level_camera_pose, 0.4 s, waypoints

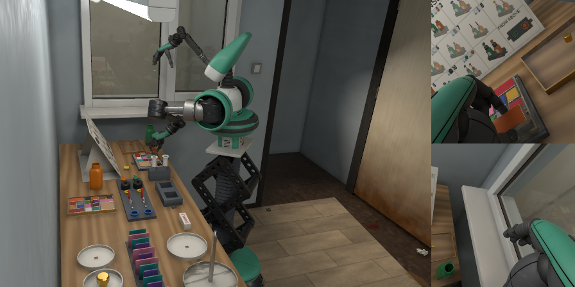R -279 412 2286, 0 100 0, -94 0 34, 96, tips 15 -12 123, 21 106 124, 4 106 125, -12 107 121, -28 104 102. L -287 881 2093, -18 98 -6, 92 19 35, 13, tips 16 -28 124, 16 -66 125, 6 -45 62, -10 -43 56, -22 -42 51. Base. Camera 933, 3 36 93, 100 -9 0
R430603821500600500406500534096t500500500i500500500m500500500r500500500l500500500 L428720773482598494592519535013t500500500i500500500m500500500r500500500l500500500 B500500500

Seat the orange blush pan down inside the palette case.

L428721773482598495592519535000t501490498i501510497r500501500
